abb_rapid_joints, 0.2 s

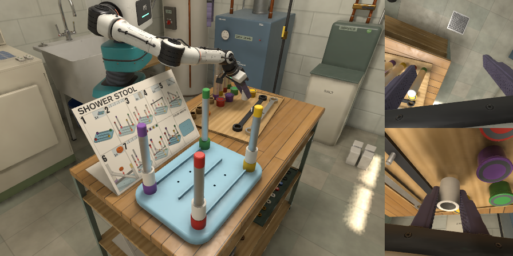R joints 73 18 -94 69 64 -43 23, 644 -7 57, 45 35 -82, -61 80 0, 37. L joints -30 130 42 103 123 -86 36, 420 308 340, 0 0 -100, 0 100 0, 128. Torso joints 391. Base. Camera 552 -1199 618, -13 82 -55, 99 15 0
T_ROB_R: MoveAbsJ [73.1,17.9,-94.0,69.2,64.5,-43.0,23.2], vmax, fine, tool0;
T_ROB_R: g_MoveTo 36.8;
T_ROB_L: MoveAbsJ [-30.5,129.5,41.8,103.3,123.4,-86.4,36.3], vmax, fine, tool0;
T_ROB_L: g_MoveTo 128.0;
Set_torso [391.1];
Set_base [0.0,0.0,0.0];

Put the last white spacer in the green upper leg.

T_ROB_R: MoveAbsJ [76.7,23.7,-92.6,76.2,67.5,-46.7,22.1], vmax, fine, tool0;
T_ROB_R: g_MoveTo 0.1;
T_ROB_L: MoveAbsJ [-30.5,129.5,41.8,103.3,123.3,-86.3,36.4], vmax, fine, tool0;
